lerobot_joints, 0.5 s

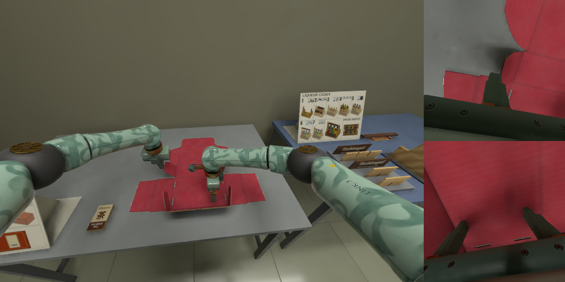R joints 78 10 -103 68 101 -81 -4, 503 -42 15, 0 1 -100, 100 -1 0, 100. L joints 89 21 -110 57 112 -75 59, 611 192 72, 10 2 -99, -1 -100 -2, 0. Torso joints 338. Base. Camera 148 -8 603, 76 -7 -64, -9 -100 0
{"right_j1.pos": 78.3, "right_j2.pos": 9.9, "right_j3.pos": -102.7, "right_j4.pos": 68.2, "right_j5.pos": 101.4, "right_j6.pos": -81.3, "right_j7.pos": -3.6, "right_grip.pos": 91, "left_j1.pos": 89.0, "left_j2.pos": 20.5, "left_j3.pos": -109.6, "left_j4.pos": 57.3, "left_j5.pos": 112.3, "left_j6.pos": -74.7, "left_j7.pos": 59.2, "left_grip.pos": 0, "t1.pos": 337.5, "forward.pos": 0.0, "left.pos": 0.0, "turn_left.pos": 0.0}

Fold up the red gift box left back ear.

{"right_j1.pos": 77.1, "right_j2.pos": 9.6, "right_j3.pos": -102.8, "right_j4.pos": 67.0, "right_j5.pos": 100.2, "right_j6.pos": -79.8, "right_j7.pos": -4.8, "right_grip.pos": 91, "left_j1.pos": 88.8, "left_j2.pos": 15.6, "left_j3.pos": -109.2, "left_j4.pos": 55.8, "left_j5.pos": 111.4, "left_j6.pos": -74.8, "left_j7.pos": 63.1, "left_grip.pos": 0, "t1.pos": 336.7, "forward.pos": 0.0, "left.pos": 0.0, "turn_left.pos": 0.0}
